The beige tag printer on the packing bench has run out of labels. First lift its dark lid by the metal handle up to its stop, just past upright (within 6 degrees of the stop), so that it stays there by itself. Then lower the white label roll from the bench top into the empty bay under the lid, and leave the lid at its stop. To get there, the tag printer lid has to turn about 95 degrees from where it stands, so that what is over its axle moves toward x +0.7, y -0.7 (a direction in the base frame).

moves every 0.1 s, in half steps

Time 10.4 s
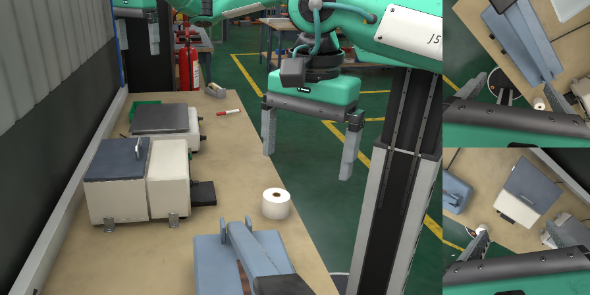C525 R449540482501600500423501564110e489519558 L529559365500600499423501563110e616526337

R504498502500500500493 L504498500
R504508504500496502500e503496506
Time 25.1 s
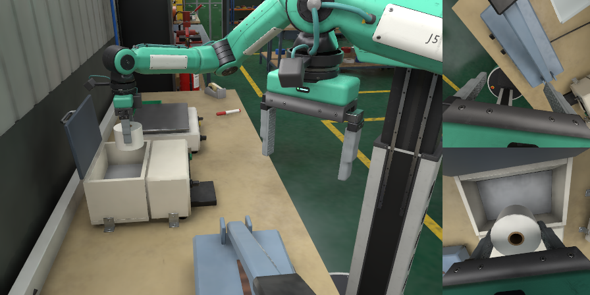C525 R433603490501600500488500599079e505556549 L529559365500600499423501563110e616526338

R463532508
R484534504
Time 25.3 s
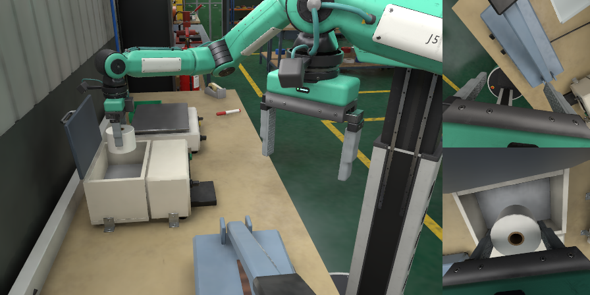C525 R428606491501600499491501600079e503557546 L529559365500600499423501563110e616526338

R496528500
R502516500
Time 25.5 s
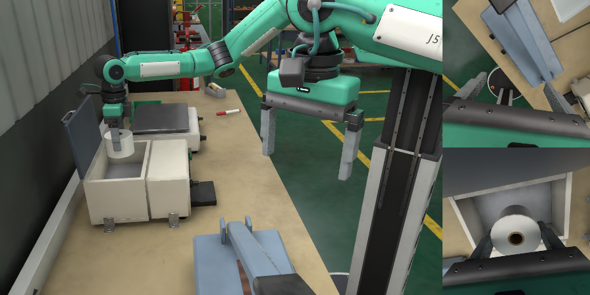C525 R427609491500600500491500600079e503557545 L529559365500600499423501563110e616526337

hold
hold
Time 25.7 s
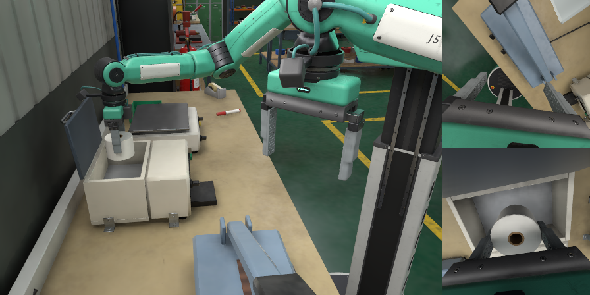C525 R427611491500600500491500600079e503558545 L529559365500600499423501563110e616526337

hold
hold
R504512500
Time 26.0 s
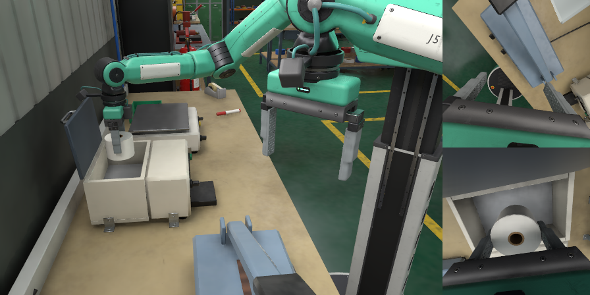C525 R427611491500600500491500600079e503558545 L529559365500600499423501563110e616526338

R506530497
R506550495
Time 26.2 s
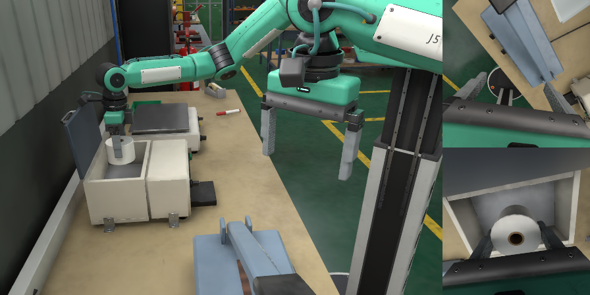C525 R427615491500600500491500600079e504559544 L529559365500600499423501563110e616526338

R504560496
R504562496
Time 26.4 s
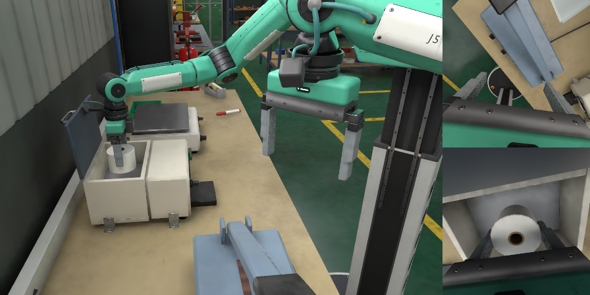C525 R427623490501600500491500600079e505561542 L529559365500600499423501563110e616526338

R504554498
R504544500
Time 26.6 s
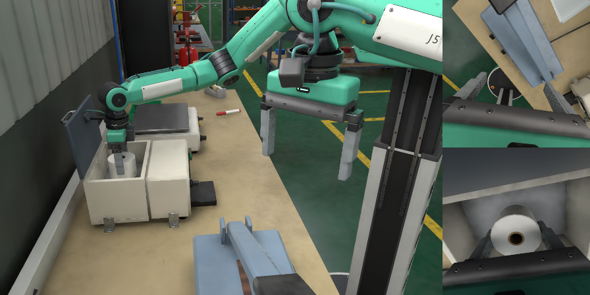C525 R427629490501600500491500600079e505563541 L529559365500600499423501563110e616526338

R504534502
R502524502
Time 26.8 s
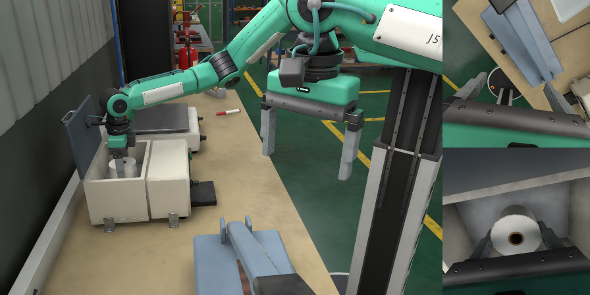C525 R427632490500600500491500600079e506564539 L529559365500600499423501563110e616526338

R502514500
R502504500
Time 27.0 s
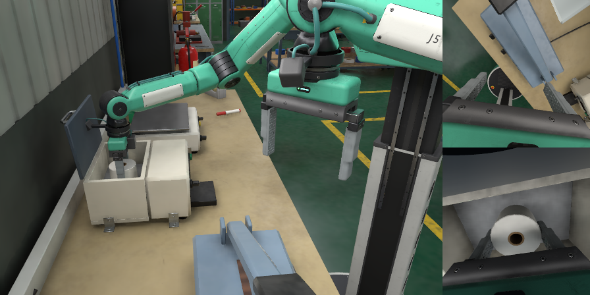C525 R427633490500600500491500600079e506564539 L529559365500600499423501563110e616526338

hold
hold
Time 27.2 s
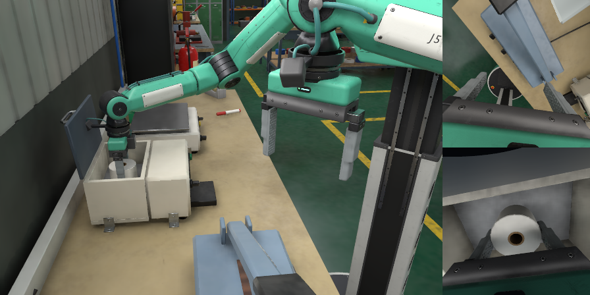C525 R427633490501600500491500600079e506564538 L529559365500600499423501563110e616526338

R504502500500500502524
hold
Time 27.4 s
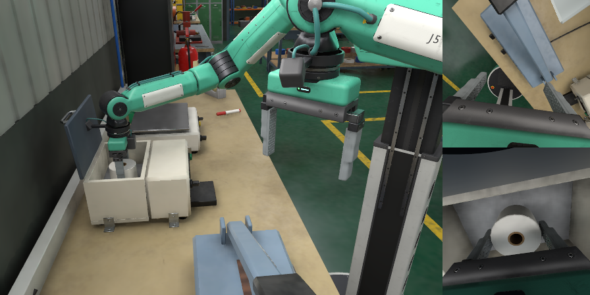C525 R427633490500600500491500600085e506564538 L529559365500600499423501563110e616526338

hold
hold
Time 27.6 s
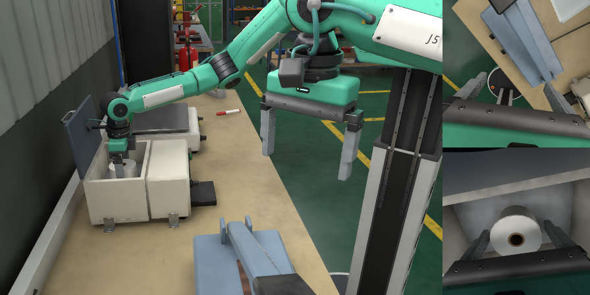C525 R427634490500600500491500600103e506565538 L529559365500600499423501563110e616526338

R504492500
R504474502
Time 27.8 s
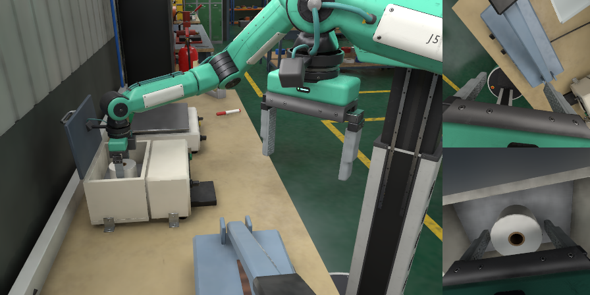C525 R428633490500600500491500600103e506565539 L529559365500600499423501563110e616526338

R502448502
R502422502
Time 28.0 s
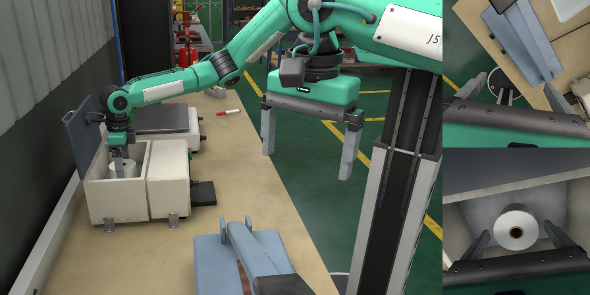C525 R427627490500600500491500600103e506563540 L529559365500600499423501563110e616526338

R506404501
R518396502
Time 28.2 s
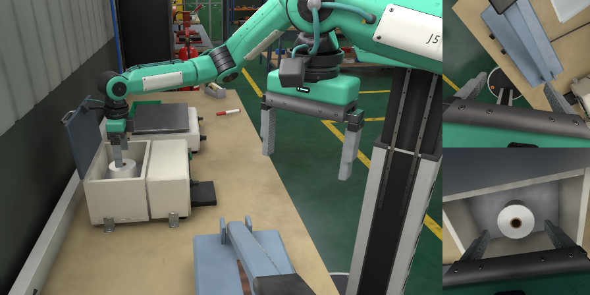C525 R428617490499600500491500600103e505561543 L529559365500600499423501563110e616526338

R534398503
R553412503
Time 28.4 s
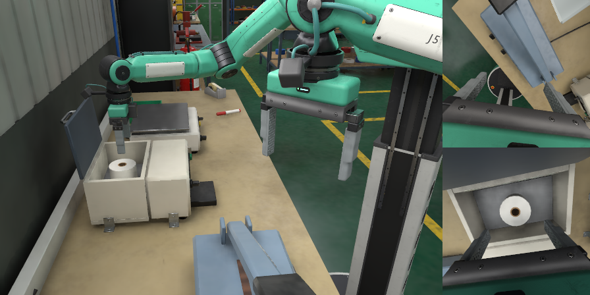C525 R432607490499600500491500600103e505558547 L529559365500600499423501563110e616526338

R565428506
R567446505
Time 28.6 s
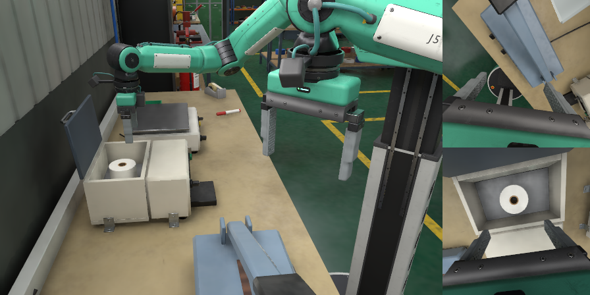C525 R436601491499600500491500600103e507557551 L529559365500600499423501563110e616526338

R561460506e518484534
R551472503e506472536
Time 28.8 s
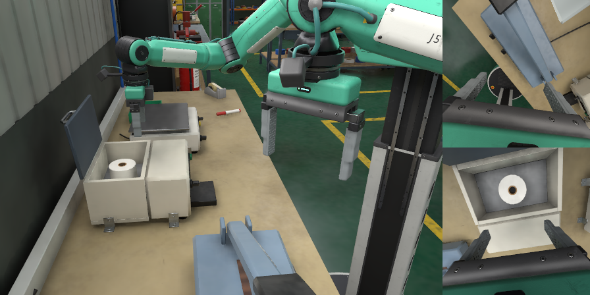C525 R444596492499600500491500600103e510556555 L529559365500600499423501563110e616526338

R539478504e503476526
R522486502e501492510
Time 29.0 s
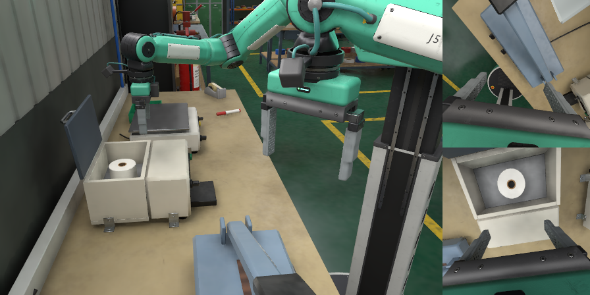C525 R447594492499600500491500600103e510553559 L529559365500600499423501563110e616526338

hold
hold
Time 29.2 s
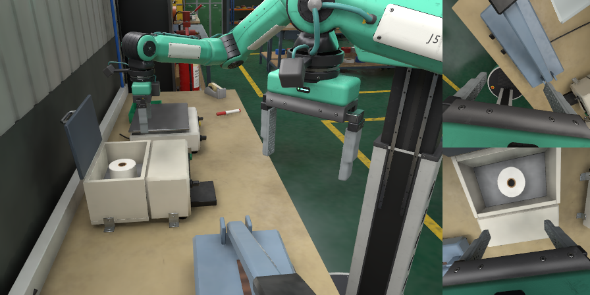C525 R447594492500600500491500600103e511553559 L529559365500600499423501564110e616526338

L504498500
hold
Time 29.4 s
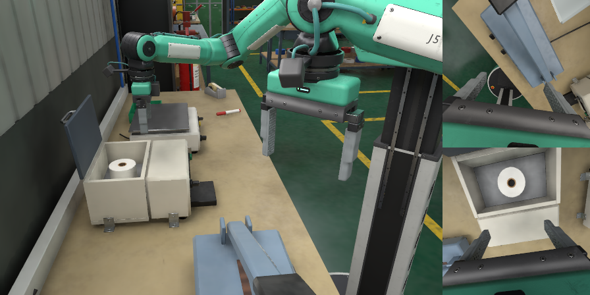C525 R447594492500600500491500600103e511553559 L529559365500600499423501563110e616526338

hold
hold
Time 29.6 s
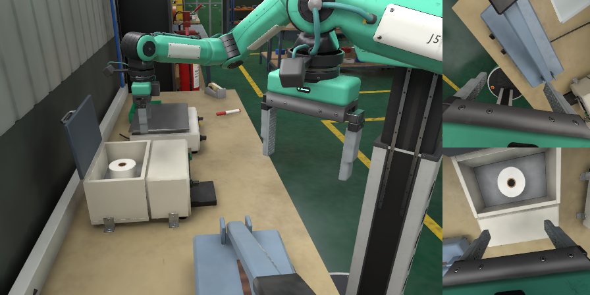C525 R447594492500600500491500600103e511553559 L529559365500600499423501563110e616526338

hold
hold
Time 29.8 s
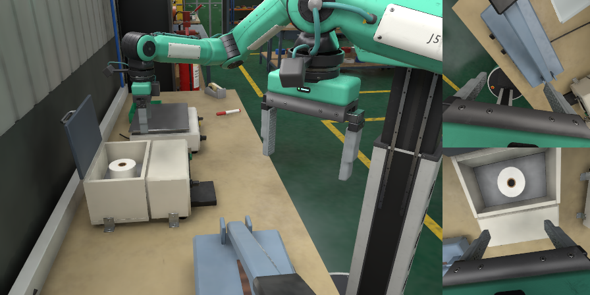C525 R447594492500600500491500600103e511553559 L529559365500600499423501563110e616526338

hold
hold
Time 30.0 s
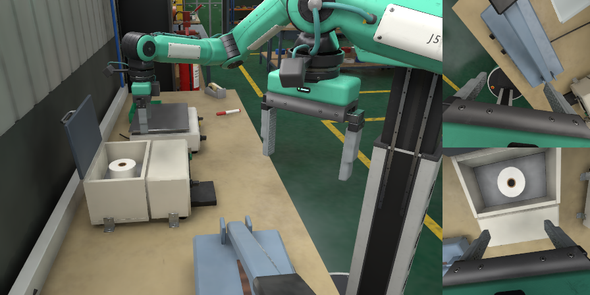C525 R447594492500600500491500600103e511553559 L529559365500600499423501563110e616526338

done
